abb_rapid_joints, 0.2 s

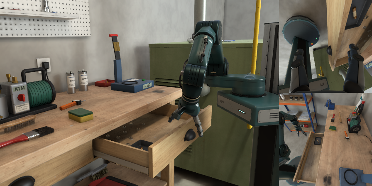R joints 37 -90 42 91 -13 70 109, 386 116 877, -5 -42 -90, 66 -69 29, 106, tips 0 -63 123, 10 63 123, -10 63 123. Torso joints 641. Camera 700 931 1203, -17 -96 -22, -98 18 -2
MoveAbsJ [36.9,-89.6,41.6,91.3,-13.5,69.7,109.2], vmax, fine, tool0;
g_MoveTo 105.9;
Set_thumb [0.0,-63.3,122.8];
Set_index [9.7,63.0,123.3];
Set_middle [-9.7,63.0,123.3];
Set_torso [640.8];

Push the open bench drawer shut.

MoveAbsJ [31.0,-88.3,50.8,89.0,-13.3,69.2,115.5], vmax, fine, tool0;
Set_thumb [0.0,-63.2,122.8];
Set_index [9.7,62.5,123.5];
Set_middle [-9.7,62.4,123.4];
